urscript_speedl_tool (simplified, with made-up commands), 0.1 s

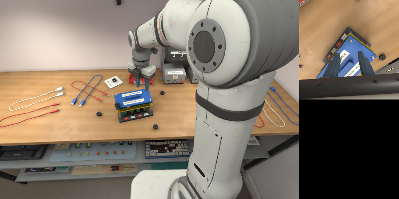R -33 438 479, 0 100 0, 85 0 -53, 37. Base. Camera 582, 0 74 67, 100 0 0

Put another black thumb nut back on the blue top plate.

speedl(in_tool([0.215, 0.104, 0.004, 0.01, 0.02, -0.87]), a=5)
rq_move(169)
set_base([0.000, 0.000, 0.00])
